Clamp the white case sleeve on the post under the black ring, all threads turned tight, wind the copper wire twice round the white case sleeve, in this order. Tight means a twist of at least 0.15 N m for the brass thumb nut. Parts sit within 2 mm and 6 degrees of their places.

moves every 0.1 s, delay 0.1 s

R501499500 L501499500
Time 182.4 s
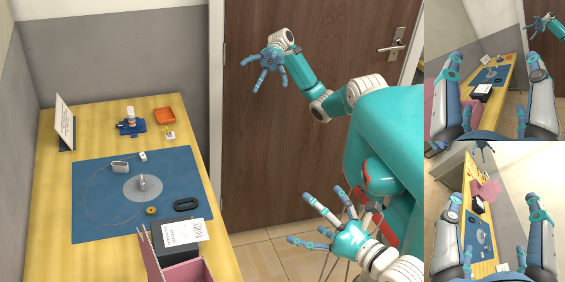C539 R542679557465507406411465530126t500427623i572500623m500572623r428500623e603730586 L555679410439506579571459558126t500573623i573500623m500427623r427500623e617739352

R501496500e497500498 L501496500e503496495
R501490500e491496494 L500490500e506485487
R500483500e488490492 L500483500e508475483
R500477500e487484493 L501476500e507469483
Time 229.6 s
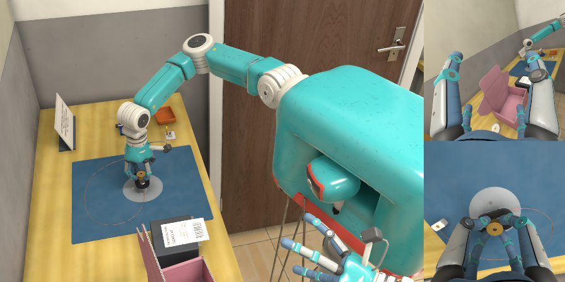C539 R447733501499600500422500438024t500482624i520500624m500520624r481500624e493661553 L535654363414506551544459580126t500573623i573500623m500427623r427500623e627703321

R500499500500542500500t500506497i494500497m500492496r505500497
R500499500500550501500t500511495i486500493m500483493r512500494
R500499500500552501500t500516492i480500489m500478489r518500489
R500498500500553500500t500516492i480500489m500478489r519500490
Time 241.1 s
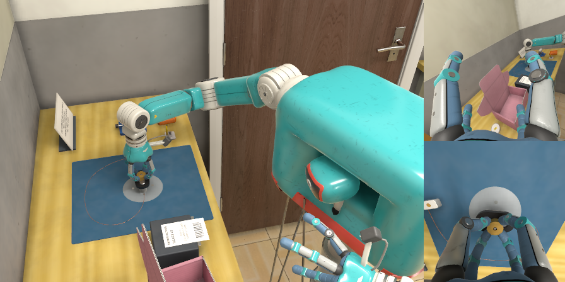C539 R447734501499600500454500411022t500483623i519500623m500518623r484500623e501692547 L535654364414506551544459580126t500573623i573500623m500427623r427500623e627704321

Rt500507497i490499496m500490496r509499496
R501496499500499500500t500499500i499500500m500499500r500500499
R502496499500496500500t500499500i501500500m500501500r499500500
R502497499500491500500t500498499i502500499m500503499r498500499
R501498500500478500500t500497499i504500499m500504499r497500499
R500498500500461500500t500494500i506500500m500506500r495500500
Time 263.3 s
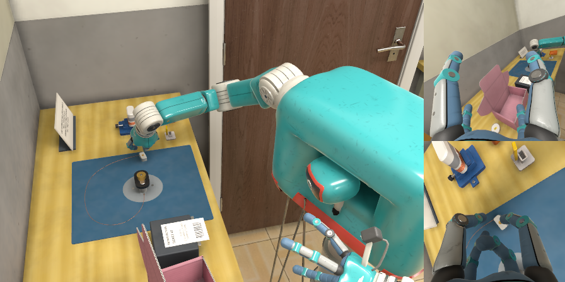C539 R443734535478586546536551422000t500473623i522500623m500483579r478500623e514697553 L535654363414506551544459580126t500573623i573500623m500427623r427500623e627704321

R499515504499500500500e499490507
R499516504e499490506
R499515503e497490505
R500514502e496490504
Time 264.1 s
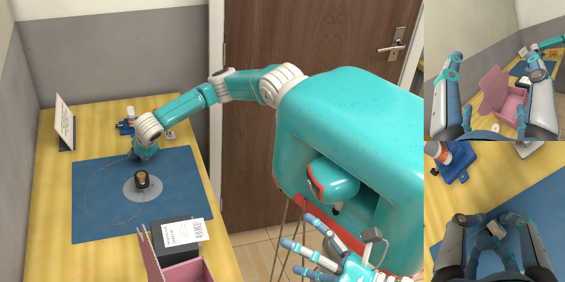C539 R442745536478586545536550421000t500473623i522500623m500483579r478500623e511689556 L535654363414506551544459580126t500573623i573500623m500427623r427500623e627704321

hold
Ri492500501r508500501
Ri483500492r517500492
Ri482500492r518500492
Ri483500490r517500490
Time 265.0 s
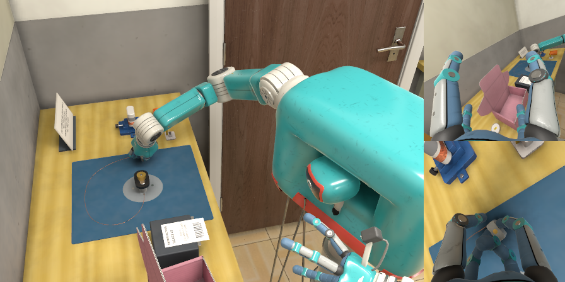C539 R442745536478587545536550421000t500473623i513500621m500483579r487500621e511689556 L535654363414506551544459580126t500573623i573500623m500427623r427500623e627704321

hold
R508494501e502490507
R517490501498500499500e506481513
R529491499494500497500e516484516
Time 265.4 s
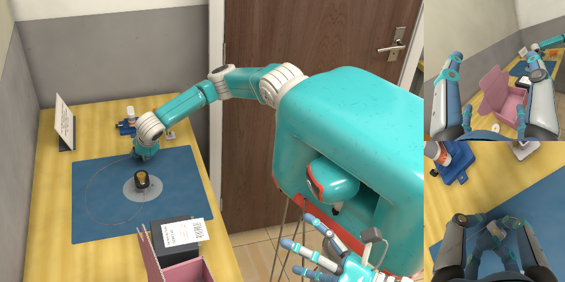C539 R446743536478587544537549421000t500473623i513500621m500483579r487500621e512685559 L535654363414506551544459580126t500573623i573500623m500427623r427500623e627704321

R538493495490500495500
R538496490486501494500
R534497486484501493500
R531498481483500492500
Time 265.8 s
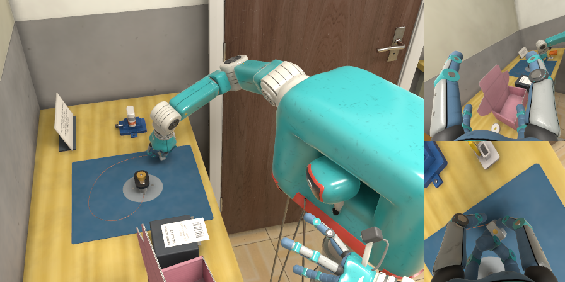C539 R460741533485594529539533414000t500473623i513500621m500483579r487500621e521683564 L535654364414506551544459580126t500573623i573500623m500427623r427500623e627704321

R529498475483500492500
R528499466487500493500
R526499457491500495500
R520499450494500497500
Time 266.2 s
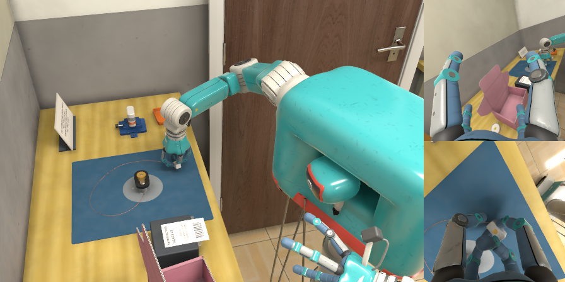C539 R474741517496600507542508410000t500473623i513500621m500483579r487500621e528688564 L535654364414506551544459580126t500573623i573500623m500427623r427500623e627704321

R513499446496500498500
R504498445e463514477
R495498445500500500500e451507473
R484498448503500501500e444503466
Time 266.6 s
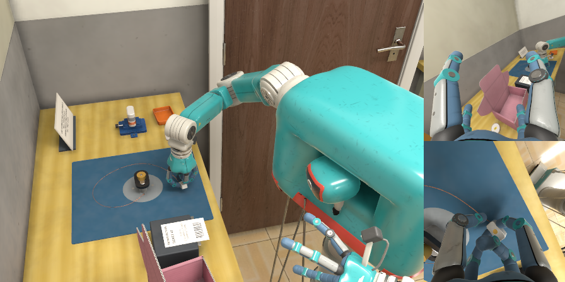C539 R477741496497600504542504409000t500473623i513500621m500483579r487500621e519694557 L535654363414506551544459580126t500573623i573500623m500427623r427500623e627704321

R475499452505500502500e444500460
R466499458506500503500e448496457
R459499464507499504500e453492457
R453498473508499504500e461490460
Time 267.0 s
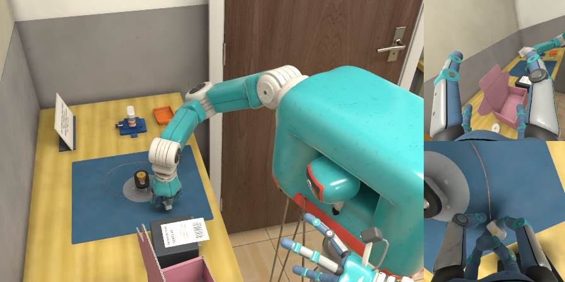C539 R463742474493599513541515410000t500473623i513500621m500483579r487500621e490693535 L535654363414506551544459580126t500573623i573500623m500427623r427500623e627704321

R448498483508500505500e467485464
R446498494508500505500e474485471
R446498505508500505500e482488477
R449499515507499504500
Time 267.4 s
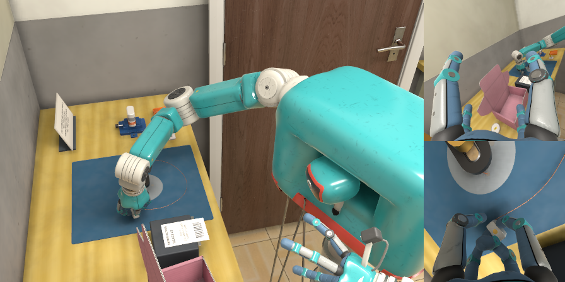C539 R439741471487596526540529413000t500473623i513500621m500483579r487500621e479687522 L535654363414506551544459580126t500573623i573500623m500427623r427500623e627704321

R452499525507499504500
R459499535506500503500
R466498542504500503500
R475499548503500502500
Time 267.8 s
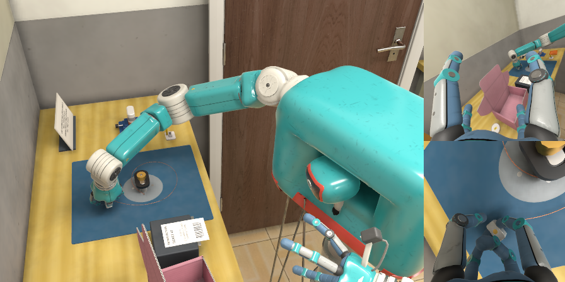C539 R421741485483593534539538416000t500473623i513500621m500483579r487500621e476682521 L535654363414506551544459580126t500573623i573500623m500427623r427500623e627704321

R484499553503500501500
R496499555501500501500
R506499555
R517499553498500500500
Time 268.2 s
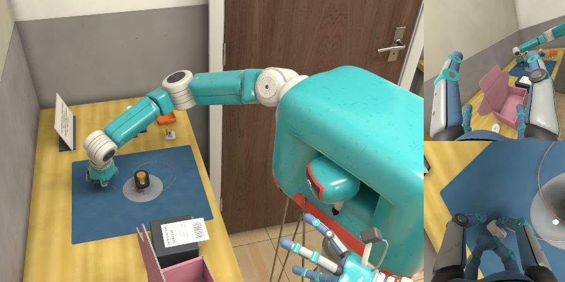C539 R417741508482591536538540417000t500473623i513500621m500483579r487500621e481677535 L535654363414506551544459580126t500573623i573500623m500427623r427500623e627704321

R526499549497500499500
R535499543496500498500
R542498537495501497500
R548498528493501497500
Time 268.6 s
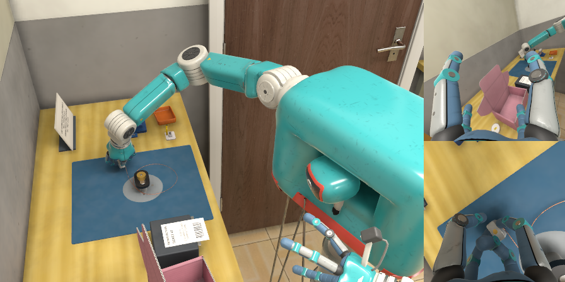C539 R429741526483593532539536415000t500473623i513500621m500483579r487500621e489668549 L535654363414506551544459580126t500573623i573500623m500427623r427500623e627704321

R551498519493499496500
R550498510493495496500
R546498502493490496500
R537498496495485496500
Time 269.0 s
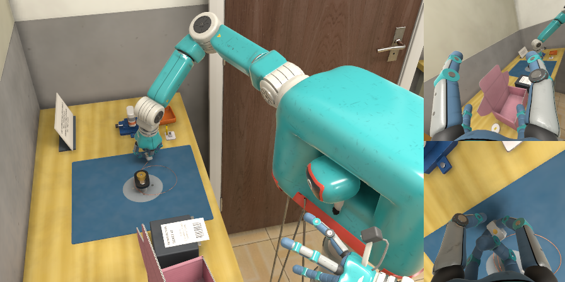C539 R450741532487597521545525414000t500473623i513500621m500483579r487500621e499646558 L535654364414506551544459580126t500573623i573500623m500427623r427500623e627704321

R529499492496483496500
R528499488495482496500
R530499484495482496500
R530498477495483495500
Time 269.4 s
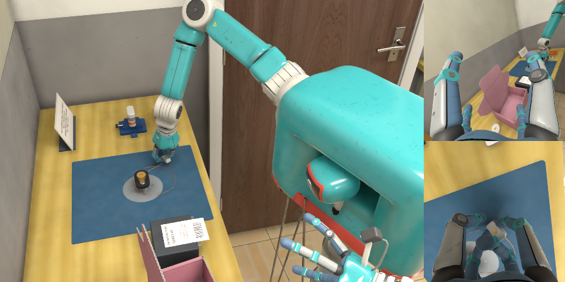C539 R465741526489599510570515430000t500473623i513500621m500483579r487500621e494625547 L535654363414506551544459580126t500573623i573500623m500427623r427500623e627704321

R528498472495483495500
R524499467496482495500e504513510
R519499463497482496500e514538528
R513499460498483497500e519561537
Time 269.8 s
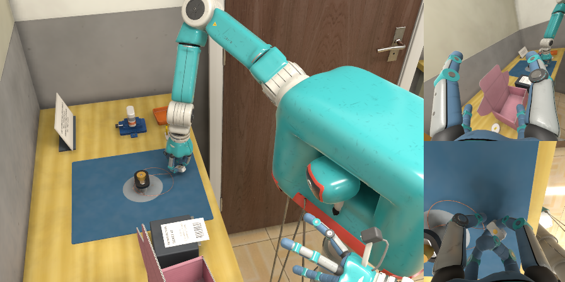C539 R476741511494600502587506451000t500473623i513500621m500483579r487500621e496631552 L535654363414506551544459580126t500573623i573500623m500427623r427500623e627704321

R508499460499483498500
R500500454499482499500
R493499452500482500500
R485499452501481503500
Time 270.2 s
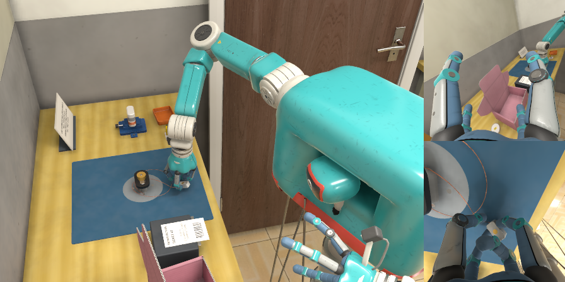C539 R477741492496600500597504475000t500473623i513500621m500483579r487500621e497661557 L535654363414506551544459580126t500573623i573500623m500427623r427500623e627704321

R478499456501482505500
R470498461500483507500
R464498466500483508500
R458499474499483509500
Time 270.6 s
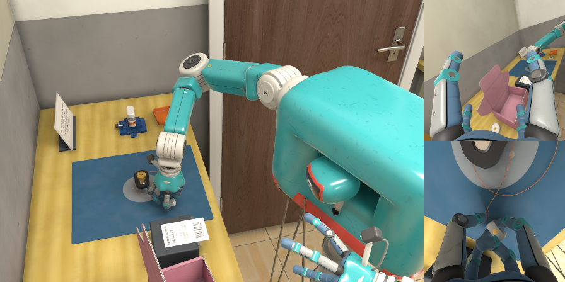C539 R464741475486599499599514502000t500473623i513500621m500483579r487500621e489676545 L535654363414506551544459580126t500573623i573500623m500427623r427500623e627704321

R452499482499484510500
R448499492498485510500
R447499502498485509500
R449499513497486509500
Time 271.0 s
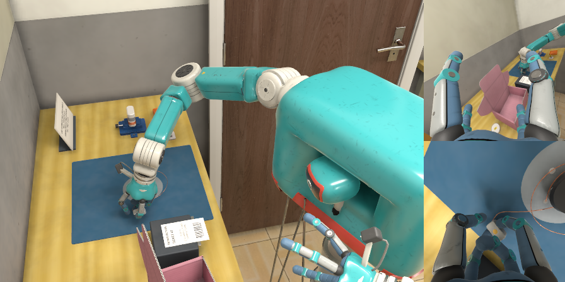C539 R442741470474596492593527524000t500473623i513500621m500483579r487500621e485677540 L535654363414506551544459580126t500573623i573500623m500427623r427500623e627704321

R451499522497487508500
R456499533497488507500
R462499540497489506500
R471499547498491505500
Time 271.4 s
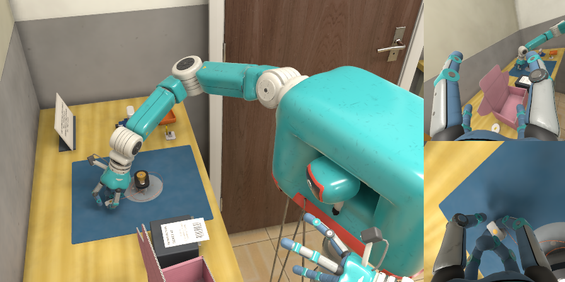C539 R422741483467593482584538539000t500473623i513500621m500483579r487500621e486672544 L535654363414506551544459580126t500573623i573500623m500427623r427500623e627704321

R480499552499492504500
R487499555499493503500
R491500556499495502500
R494500556498496503500
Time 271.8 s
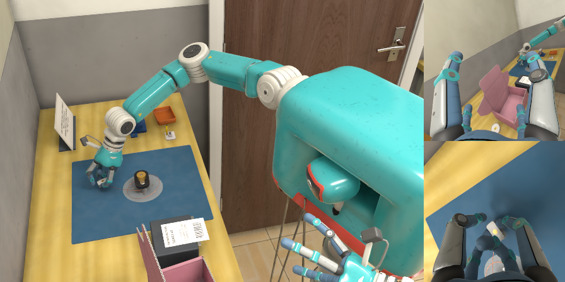C539 R415741506465591477578542546000t500473623i513500620m500483579r487500621e492665551 L535654363414506551544459580126t500573623i573500623m500427623r427500623e627704321

R494500556498497504500
R494500556498498504500
R494500555498499504500
R495501551498499503500
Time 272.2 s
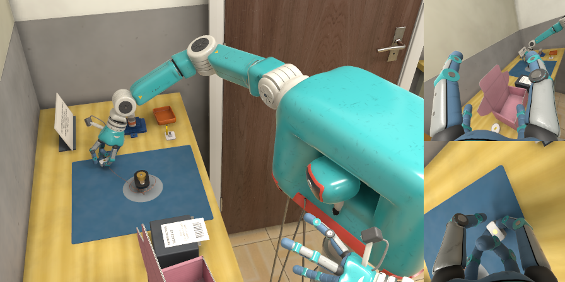C539 R412741527461588473574547547000t500473623i513500620m500483579r487500621e496664556 L535654363414506551544459580126t500573623i573500623m500427623r427500623e627704321

R496501544499499502500
R497500533
R498499523500500501500
R498499514
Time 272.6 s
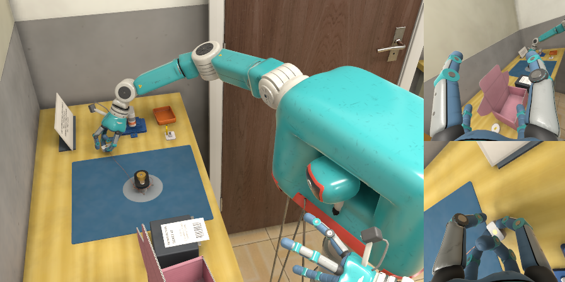C539 R410742545459586471573551547000t500473623i512500620m500483579r486500621e500670557 L535654363414506551544459580126t500573623i573500623m500427623r427500623e627704321

R499499509
hold
hold
hold
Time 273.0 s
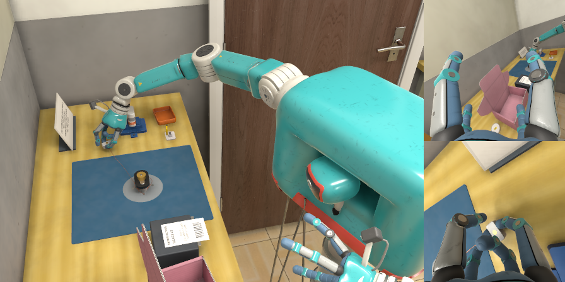C539 R410742547458586471572551547000t500473623i512500620m500483579r486500621e499670557 L535654363414506551544459580126t500573623i573500623m500427623r427500623e627704321

hold
R499499501
R498499503
R497500504
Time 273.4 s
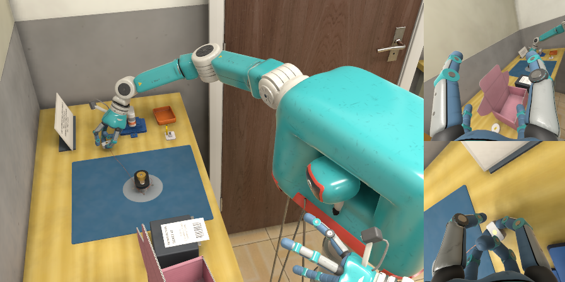C539 R409742548458586471572551547000t500473623i512500620m500483579r486500621e499671556 L535654363414506551544459580126t500573623i573500623m500427623r427500623e627704321

R497500504
R497499505
R496498505
R496499505
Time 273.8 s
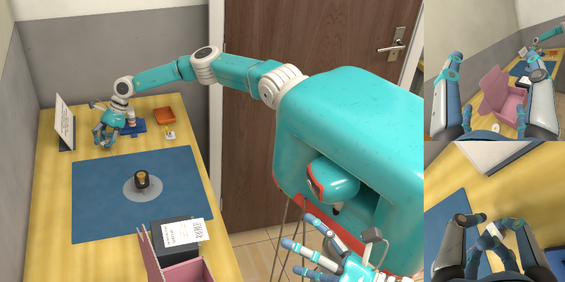C539 R408742549458586471573551546000t500473623i510500619m500483579r484500622e498672555 L535654363414506551544459580126t500573623i573500623m500427623r427500623e627704321

R501499500
hold
hold
hold
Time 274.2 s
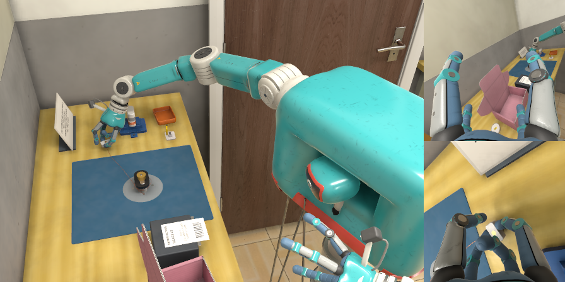C539 R408742550458586471573551547000t500473623i510500619m500483579r484500622e498672555 L535654364414506551544459580126t500573623i573500623m500427623r427500623e627704321

hold
hold
R501502499
R501505499
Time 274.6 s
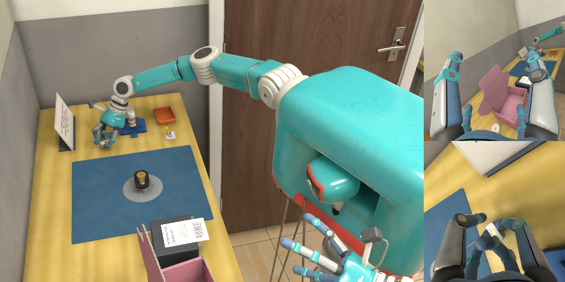C539 R408742549458586471572551547000t500473623i511500619m500483579r485500622e498672555 L535654363414506551544459580126t500573623i573500623m500427623r427500623e627704321

R501506499
R501503499
hold
R501499500
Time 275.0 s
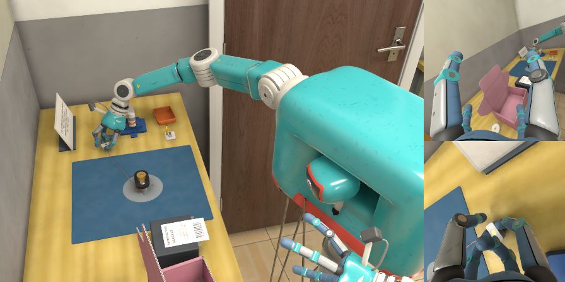C539 R408744549458586471572551547000t500473623i511500619m500483579r485500622e498673555 L535654363414506551544459580126t500573623i573500623m500427623r427500623e627704321

hold
hold
Ri508500499r492500499
hold
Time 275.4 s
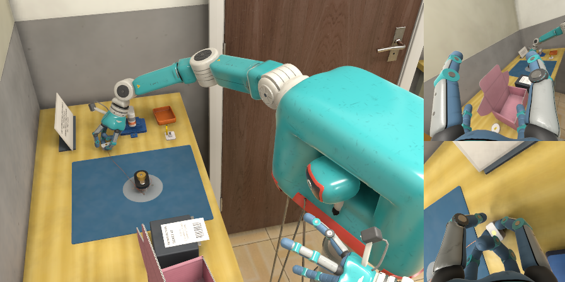C539 R408744549458586471572551547000t500473623i512500619m500483579r485500621e498673555 L535654363414506551544459580126t500573623i573500623m500427623r427500623e627704321

Ri508500499r492500499
R500499500i508500498r490500500
Ri513500503r492500502
Ri510500504
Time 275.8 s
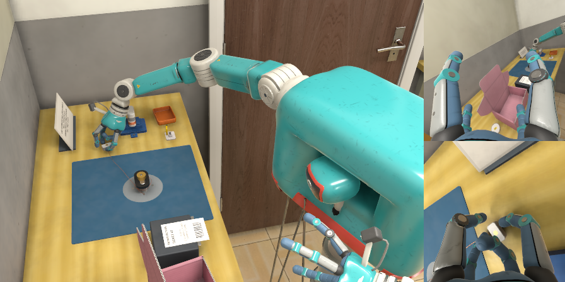C539 R408744549458586471572551547000t500473623i522500618m500483579r474500621e498673555 L535654363414506551544459580126t500573623i573500623m500427623r427500623e627704321

Ri505500504r498500502
Ri502500503
Ri500500502
hold
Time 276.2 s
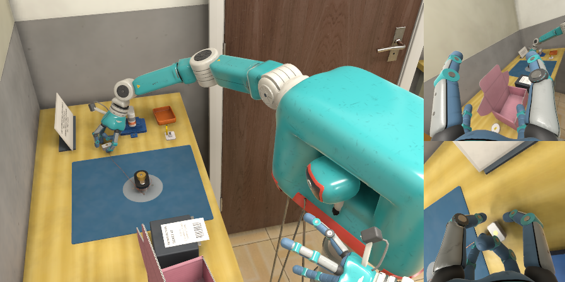C539 R408744549458586471572551547000t500473623i529500622m500483579r471500623e498673554 L535654363414506551544459580126t500573623i573500623m500427623r427500623e627704321

hold
R500490500
R500480501
R501473501
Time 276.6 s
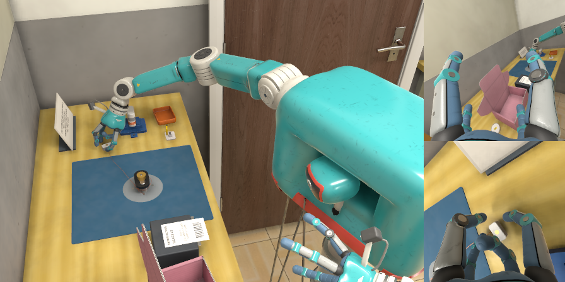C539 R408741549458586471572551547000t500473623i528500623m500483579r472500623e498670556 L535654363414506551544459580126t500573623i573500623m500427623r427500623e627704321

R501472501500500499500
R500482501
R500493501
hold
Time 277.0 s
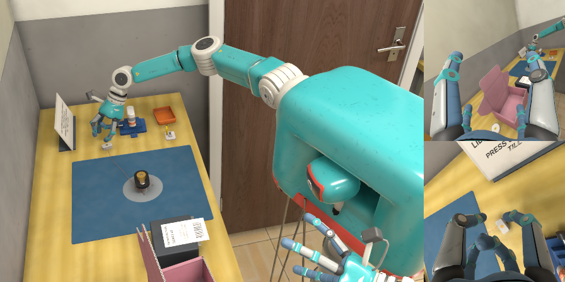C539 R408733549459587471573550547000t500473623i528500623m500483579r472500623e499665557 L535654363414506551544459580126t500573623i573500623m500427623r427500623e627704321

hold
R506484504t500496500i502500500m500509519r498500500
R511469509t500488500i511500500m500546542r490500500
R512462510t500480500i519500500m500556540r481500501
R511465508t500480500i521500500m500552524r479500500
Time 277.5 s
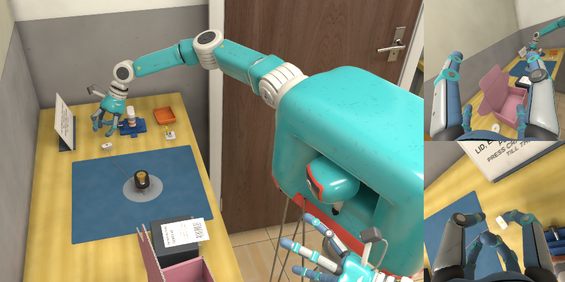C539 R410727551459587471573550547010t500469623i531500623m500492599r469500623e501659560 L535654363414506551544459580126t500573623i573500623m500427623r427500623e627704321

R508474506m500539507r485500500
R506483504
R504489503
R502493502t500499500
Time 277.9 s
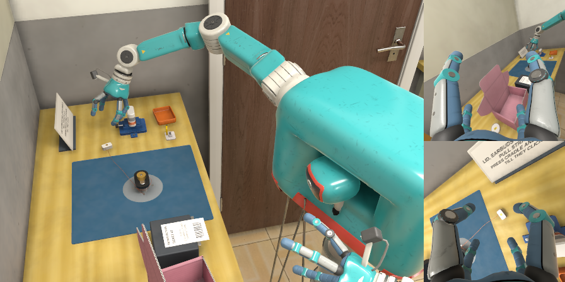C539 R414716553459587471573550547084t500449623i551500623m500547623r450500623e505648562 L535654363414506551544459580126t500573623i573500623m500427623r427500623e627704321

R501496501
hold
hold
hold
